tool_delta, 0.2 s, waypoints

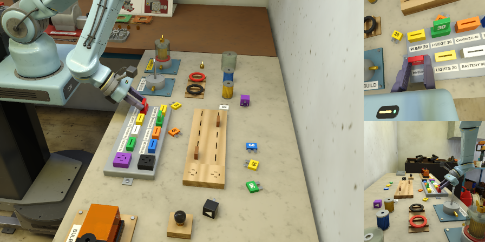R -126 567 816, 76 64 -9, -12 0 -99, 27. Camera 620, 0 61 79, 100 0 0

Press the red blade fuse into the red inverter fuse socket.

R500500499500500499473
